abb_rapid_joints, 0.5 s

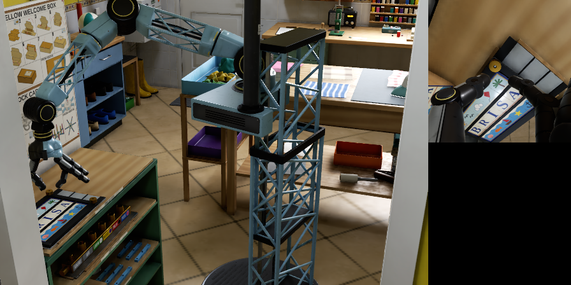R joints -26 68 44 84 -56 52 -143, 518 612 83, 0 0 -100, -63 -78 0, 31, tips 0 -29 176, 30 124 158, 0 26 178, -30 124 157. Torso joints 688. Base. Camera -979 1643 978, 55 -74 -40, -80 -59 -1
MoveAbsJ [-26.3,67.9,44.3,83.9,-55.5,51.9,-142.7], vmax, fine, tool0;
g_MoveTo 31.3;
Set_thumb [0.0,-28.9,176.0];
Set_index [30.3,124.0,157.7];
Set_middle [0.0,25.6,178.0];
Set_ring [-30.3,124.4,157.3];
Set_torso [687.5];
Set_base [0.0,0.0,0.0];

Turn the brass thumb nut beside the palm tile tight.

MoveAbsJ [-24.6,69.6,47.9,84.4,-60.2,53.7,-162.9], vmax, fine, tool0;
g_MoveTo 31.6;
Set_thumb [0.0,-28.8,176.2];
Set_index [30.3,125.3,157.1];
Set_middle [0.0,26.0,177.3];
Set_ring [-30.3,125.7,156.8];
Set_base [0.1,0.1,0.0];
